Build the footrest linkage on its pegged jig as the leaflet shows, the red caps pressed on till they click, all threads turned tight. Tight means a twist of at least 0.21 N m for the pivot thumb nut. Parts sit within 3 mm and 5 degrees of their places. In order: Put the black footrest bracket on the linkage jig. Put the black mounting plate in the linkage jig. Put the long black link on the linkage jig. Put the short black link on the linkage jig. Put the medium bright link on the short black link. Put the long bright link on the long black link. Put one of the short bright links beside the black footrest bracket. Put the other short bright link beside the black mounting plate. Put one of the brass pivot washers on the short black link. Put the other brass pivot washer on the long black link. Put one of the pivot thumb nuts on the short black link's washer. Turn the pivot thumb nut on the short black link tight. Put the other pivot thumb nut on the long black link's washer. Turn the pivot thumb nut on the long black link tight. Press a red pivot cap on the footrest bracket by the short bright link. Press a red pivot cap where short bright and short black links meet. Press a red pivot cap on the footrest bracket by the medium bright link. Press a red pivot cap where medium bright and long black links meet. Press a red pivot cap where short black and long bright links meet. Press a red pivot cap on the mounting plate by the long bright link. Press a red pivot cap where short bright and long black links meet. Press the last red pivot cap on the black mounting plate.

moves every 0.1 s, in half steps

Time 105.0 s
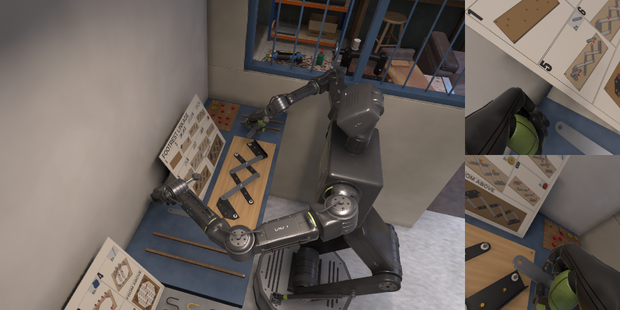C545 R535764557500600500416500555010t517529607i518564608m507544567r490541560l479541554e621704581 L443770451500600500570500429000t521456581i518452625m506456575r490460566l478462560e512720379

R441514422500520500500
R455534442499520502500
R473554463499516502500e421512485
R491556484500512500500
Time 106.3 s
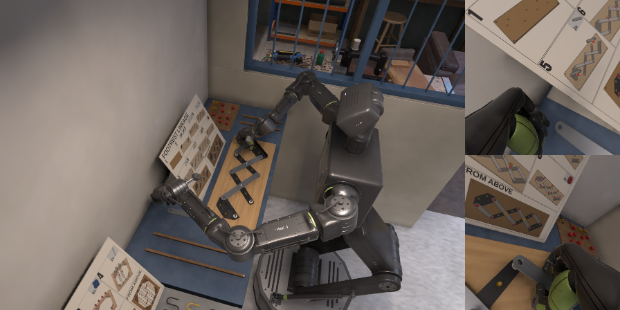C545 R524778544500600501427499569010t517529607i518564608m507544567r490541560l479541554e594707578 L443770451500600500570500429000t521456581i518452625m506456575r490460566l478462560e512720379

R500504500
R501504498
R501506498
R501506498
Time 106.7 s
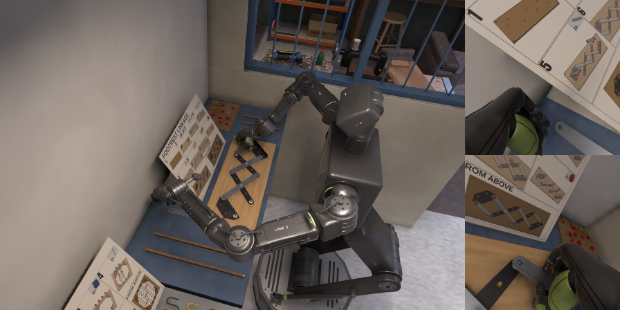C545 R524780544500600501427499569011t517529607i518564608m507544567r490541560l479541554e593708578 L443770451500600500570500429000t521456581i518452625m506456575r490460566l478462560e512720379

R501506498
R501506498
R503508499
hold
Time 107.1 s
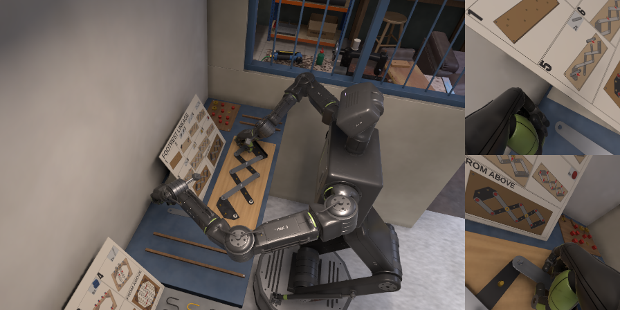C545 R524782544500600501427499569011t518529607i518564608m507544567r490541560l479541554e593708578 L443770451500600500570500429000t521456581i518452625m506456575r490460566l478462560e512720379

hold
hold
Rt500501499i500498499 L503498497511500510500
R501496498t499500500i500499500 L506498496521500520500
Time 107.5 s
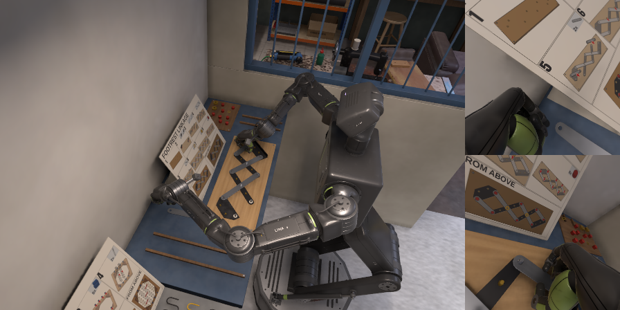C545 R524782544500600501427499569011t518529607i518564608m507544567r490541560l479541554e593709578 L443770452497600503570504429000t521456581i518452625m506456575r490460566l478462560e513720377

R501494498t500498500i500502500 L509500493525500526500
R501492498t500495501i500504500 L510500497527500526500
R503484499t500495500i500505500 L508500496527500524500
R502474501i499504500m500500503r500500502l500500502 L507500498526500524500
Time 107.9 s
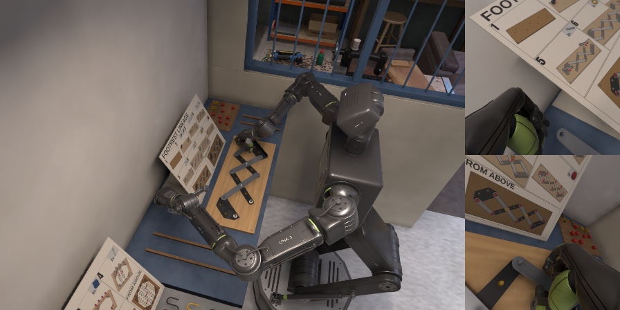C545 R524781544500600501427499569017t517524607i518568608m507544567r490541560l479541554e593708578 L444770452479595521567530432000t521456581i518452625m506456575r490460566l478462560e518727366

R497456503500496500500t499499499m500500505 L507500498526500524500
R490438509500492500500m500500505e516472508 L507502498525500526500
R473436529500484500500t500501500r500500502l500500502e521468505 L507502498527500526500
R454444547500478500500m500500502r500500502 L510502497526502524500
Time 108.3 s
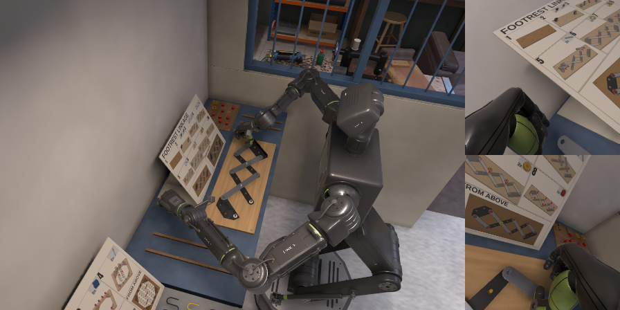C545 R521770547500600501423499564019t517523606i517570608m507543573r490541562l478541556e597703579 L444770452462584538559554440000t521456581i518452625m506456575r490460566l478461560e525736361

R441460560498476499500r500500502 L505500498514500514500
R438474563498476499500r500500502l500500501 L500498500504500506500
R443484560499478502500
R450490550499482502500r500499501l500499501
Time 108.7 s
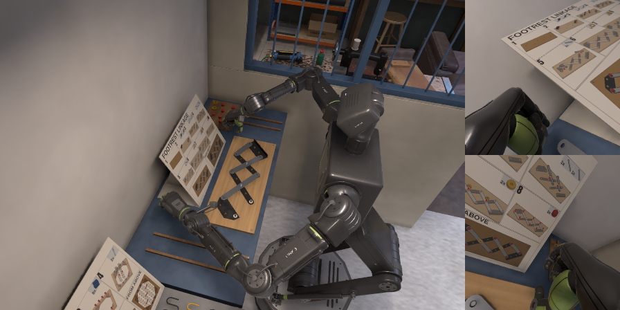C545 R508764560500600500413500550018t517524607i517570608m507543574r490541565l478541558e598701579 L444770452457579544555562443000t521456581i518452625m506456575r490460566l478462560e527741360

R463494538499486502500r500499501 L503498497
R474494527502490501500
R487494512502494501500l501499501
R497496503
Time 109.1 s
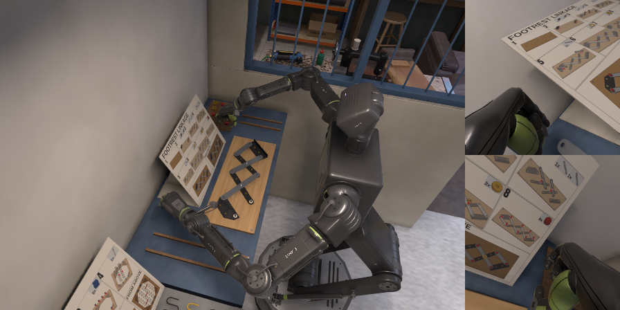C545 R502763567500600500409500542018t517524607i517570608m507543574r490540566l478539559e596701579 L444770452457579544555562443000t521456581i518452625m506456575r490460566l478462560e528741360

hold
hold
L503514497
L504532495
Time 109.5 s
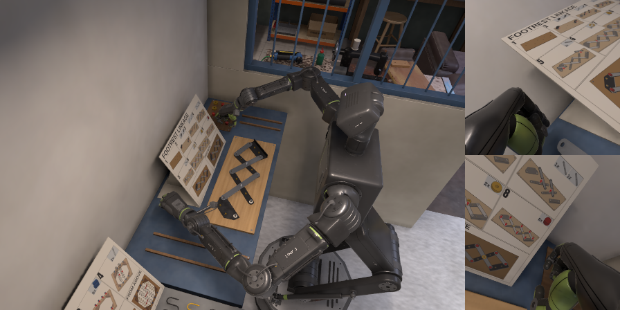C545 R502763567500600500409500542018t517524607i517570608m507543574r490540566l479539560e596701579 L445771452457579544555562443000t521456581i518452625m506456575r490460566l478462560e528741360

L504538495
L503532497
L503526499
L503516499
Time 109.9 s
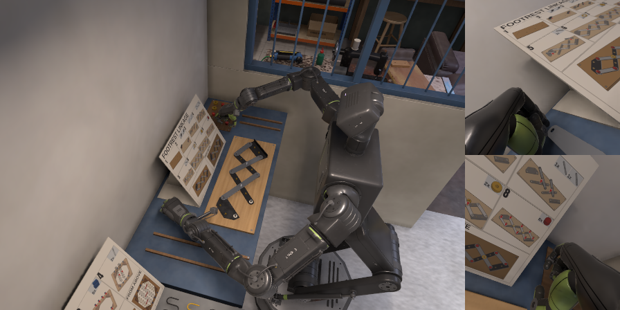C545 R502763567500600500409500542018t517524607i517570608m507543574r490540566l479539560e596701579 L445779451457579544555562443000t521456581i518452625m506456575r490460566l478462560e529744361

L503506499
hold
L501498498
L501498498
hold
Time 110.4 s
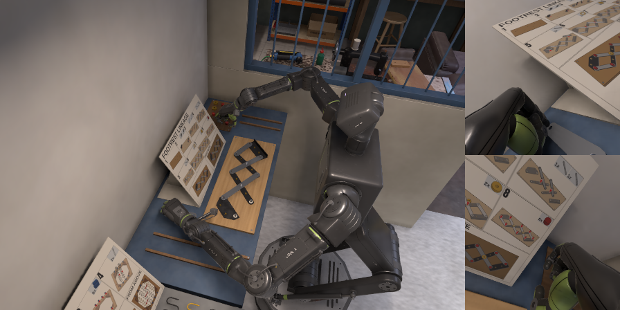C545 R502763567500600500409500542018t517524607i517570608m507543574r490540566l479539560e596701579 L445780451457579544555562443000t521456581i518452625m506456575r490460566l478462560e529745362

L502502501
L502506501
L502508501
L503508499
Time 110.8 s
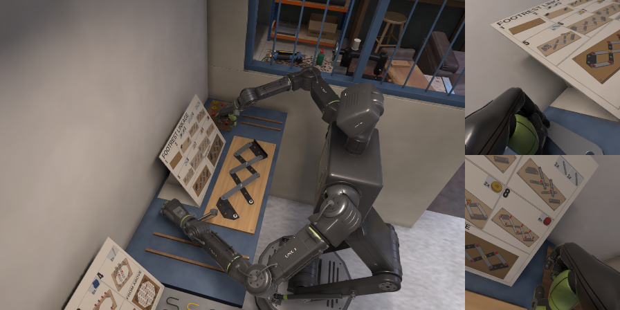C545 R502763567500600500409500543018t517524607i517570608m507543574r490540566l479539560e596701579 L445782452457579544555562443000t521456581i518452625m506456575r490460566l478462560e529745362

L503508499
L501506498
L503498499i499500500
hold
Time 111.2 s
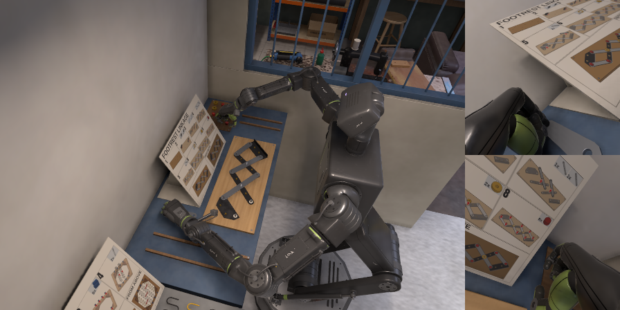C545 R502763567500600500409500543018t517524607i517570608m507543574r490540566l479539560e596701579 L445782452457579544555562443000t521456581i517452625m506456575r490460566l478462560e529746362

L500498500
Li500501500
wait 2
L501500498
L501502498
L500502494i500501500
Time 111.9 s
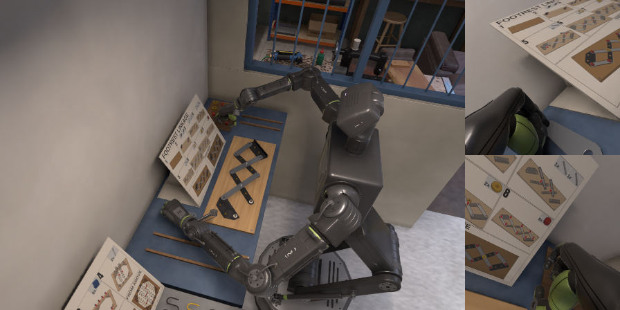C545 R502763567500600500409500542018t517524607i517570608m507543574r490540566l479539560e596701579 L445782452457579544555562443000t521456581i517452625m506456575r490460566l478462560e529746363

L500502489
L495502483
L493500476
L490500469
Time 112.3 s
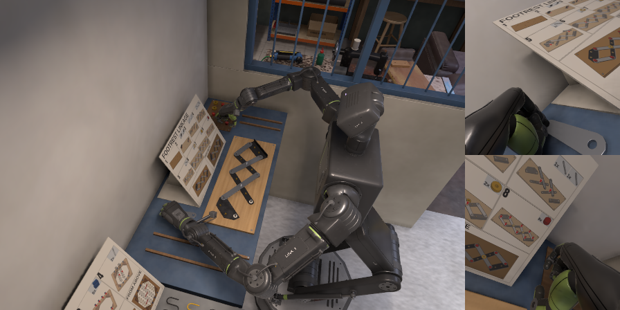C545 R502763567500600500409500543018t517524607i517570608m507543574r490540566l479539560e596701579 L444782449457579544555562443000t521456581i517452625m506456574r490460566l478462560e529743361

L487502464
L487502459
L489502460
L488502462
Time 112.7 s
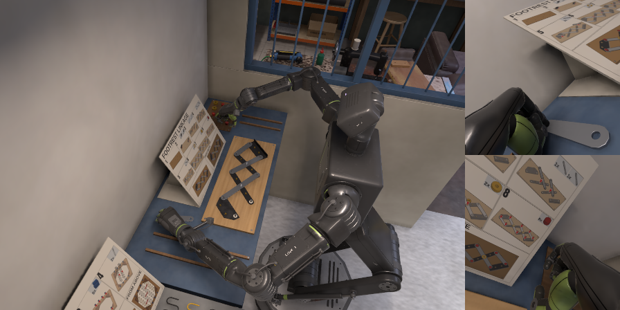C545 R502763567500600500409500543018t517524607i517570608m507543574r490540566l479539560e596701579 L441782442457579544555562444000t521456581i517452625m506456575r490460566l478462560e527737357

L490500467
L495494477
L499484491
L501470498
